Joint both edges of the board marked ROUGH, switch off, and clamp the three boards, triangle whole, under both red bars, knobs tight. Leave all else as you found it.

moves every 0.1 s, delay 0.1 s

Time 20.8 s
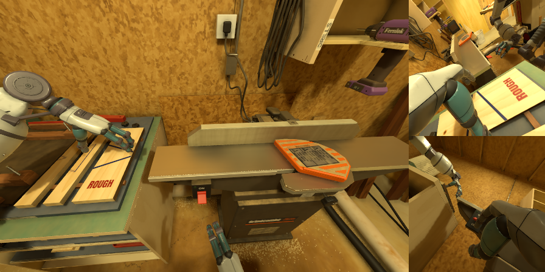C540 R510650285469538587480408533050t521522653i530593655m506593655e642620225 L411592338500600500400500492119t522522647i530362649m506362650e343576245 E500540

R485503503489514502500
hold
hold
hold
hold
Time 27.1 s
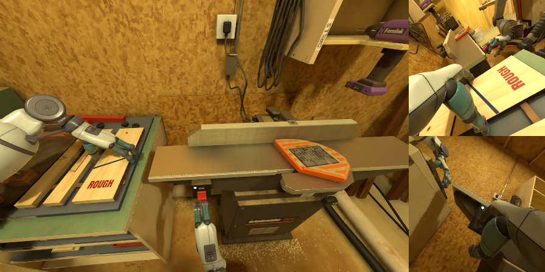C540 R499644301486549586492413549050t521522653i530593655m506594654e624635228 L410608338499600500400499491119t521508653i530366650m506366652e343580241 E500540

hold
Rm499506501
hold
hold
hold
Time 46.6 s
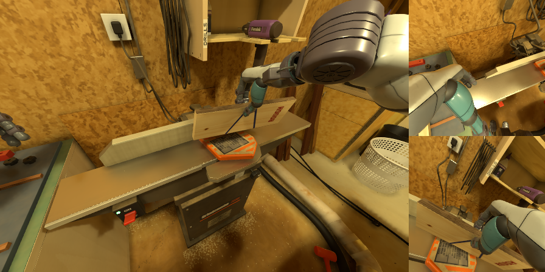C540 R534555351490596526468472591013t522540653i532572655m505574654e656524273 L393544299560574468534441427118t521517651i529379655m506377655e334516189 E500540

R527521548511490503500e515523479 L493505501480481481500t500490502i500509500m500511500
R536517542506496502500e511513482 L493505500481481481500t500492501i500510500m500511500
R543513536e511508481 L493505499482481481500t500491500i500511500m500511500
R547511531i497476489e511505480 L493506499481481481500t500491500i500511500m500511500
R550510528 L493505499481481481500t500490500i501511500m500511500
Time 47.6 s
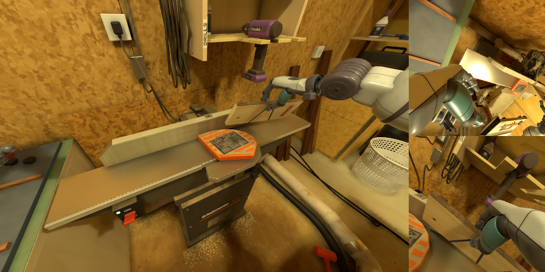C540 R573570388482591536459460582012t524540653i530573655m506572654e665535257 L389546300600502499502400499059t522485653i530406655m506406654e336510184 E500540

R521503512e501498498 L500500500t500488499i500510499m500505499
R514501507e501499498 Lt500499500i499500500m499500500
R506499503e501499498 Lt500496500i500498500
hold
Lm500499500
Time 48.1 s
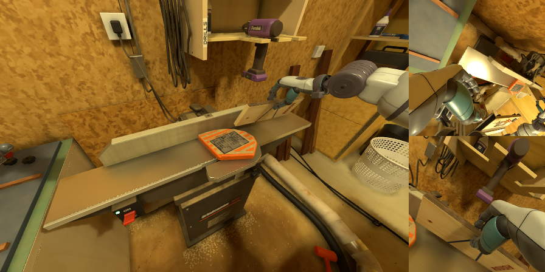C540 R581571392482591536459459582013t524540653i532573655m506573654e666535256 L389546300600500501500400500050t522478653i530408654m505407654e336509183 E500540

Li500499500
hold
hold
hold
hold
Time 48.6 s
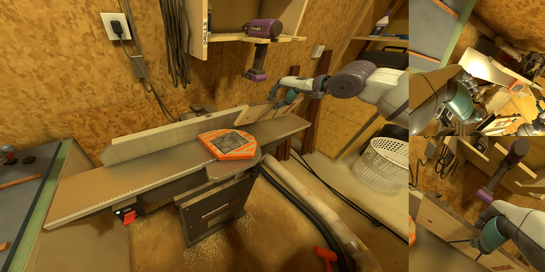C540 R581571392482591537459459582013t524540653i532572655m506573654e666535256 L389546300600500501500400500050t522477653i530407655m505407654e336509183 E500540

hold
hold
hold
hold
Rt500533487m501490496
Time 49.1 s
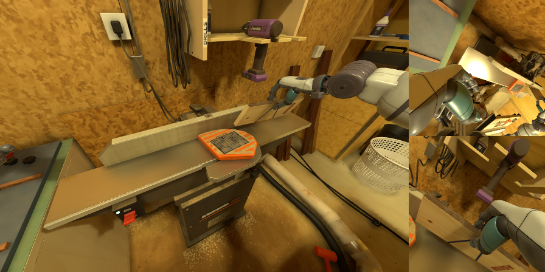C540 R581571392482591537459459582013t524540653i532572655m506573654e666535256 L389546300600500501500400500050t522477653i530407655m505407654e336509183 E500540

hold
hold
hold
hold
hold
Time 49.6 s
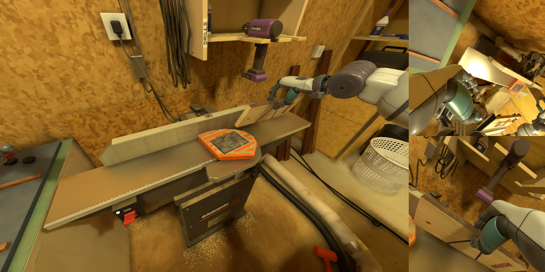C540 R581571392482591537459459582013t523540653i532572655m506573655e666535256 L389546300600500501500400500050t522477653i530407655m505407654e336509183 E500540

hold
hold
hold
hold
hold
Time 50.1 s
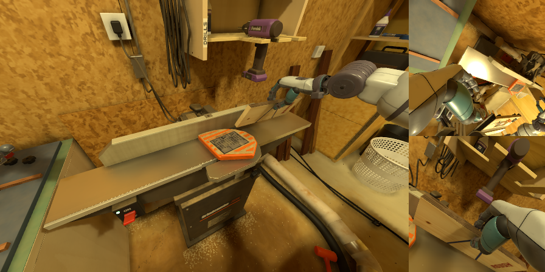C540 R581571392482591537459459582013t523540653i532572655m506573655e666535256 L389546300600500501500400500050t522477653i530407655m505407654e336509183 E500540

hold
hold
hold
hold
R499501500
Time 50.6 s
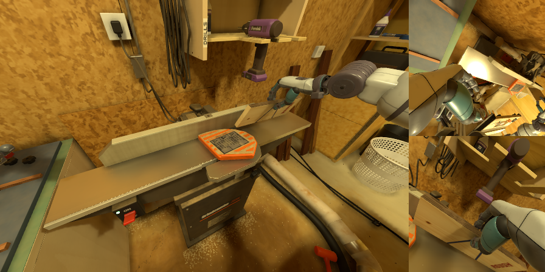C540 R581571392482591537459459582013t523540653i532572655m506573655e666535256 L389546300600500501500400500050t522477653i530407655m505407654e336509183 E500540

R499505502
R497511504
R496515505
R490516503
R483515500
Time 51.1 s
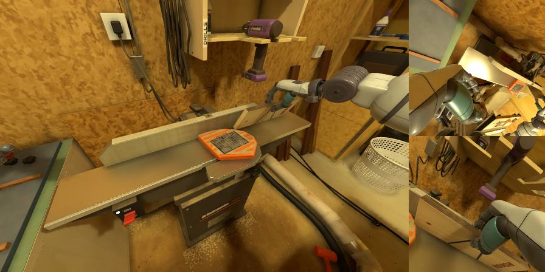C540 R580575394482591537459459582013t523540653i532572655m506573655e665536258 L389546300600500501500400500050t522477653i530407655m505407654e336509183 E500540

R474515495
R468507492
R466500487e496500508
R465498485e494499511
R466499486
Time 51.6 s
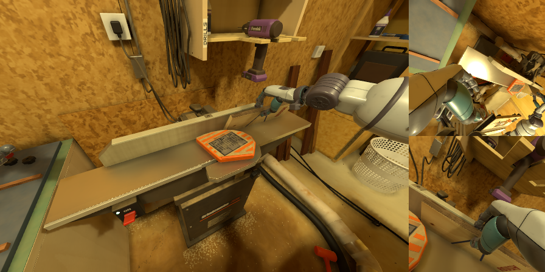C540 R567580390483591537460459582013t523539653i532572655m506572654e663539262 L389546300600500501500400500050t522477653i530407655m505407654e336510183 E500540

R469501489
R476500492
R484500494
R492499496500499501500 L500500499
hold
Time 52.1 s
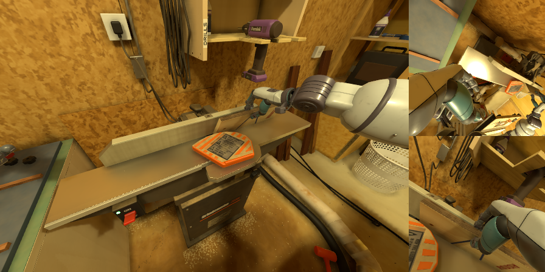C540 R555580386483591537459459582013t523539653i532572655m506573654e661539267 L389546300600500501500400500050t522477653i530407655m505407654e336509183 E500540

hold
hold
R500501500t500521494i498484494m500494498
Rt500504499i499497499m500499500
Rt500499500i500501500m500501500
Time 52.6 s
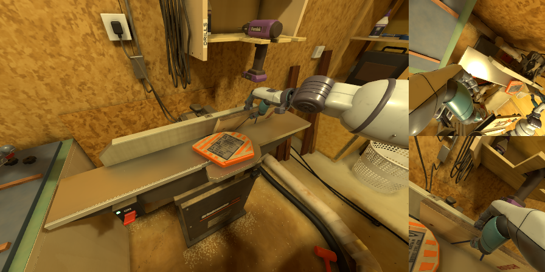C540 R555580386482591537459459582013t523539653i531572655m506573654e661540267 L389546300600500501500400500050t522477653i530407655m505407654e336509183 E500540

hold
Rt500499500i501500500m500501500
Ri500501500
R500500500t500496500i500504500m500504500
Rt499493499i499510499m500509499
